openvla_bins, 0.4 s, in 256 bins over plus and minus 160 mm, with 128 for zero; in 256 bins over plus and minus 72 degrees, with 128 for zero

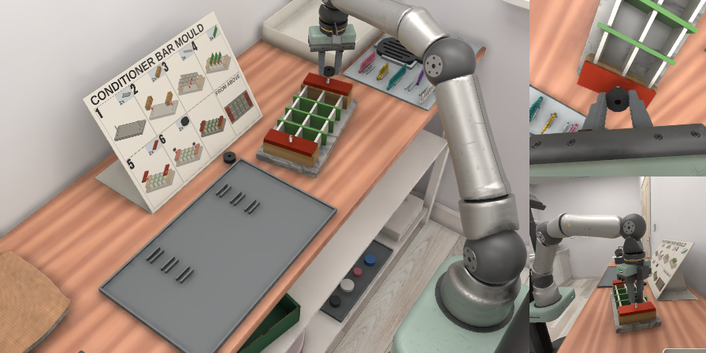R 166 -276 1569, 0 69 72, -100 7 -6, 29. Camera 1062, 0 -69 -72

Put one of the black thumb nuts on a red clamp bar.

128 131 132 128 128 128 0
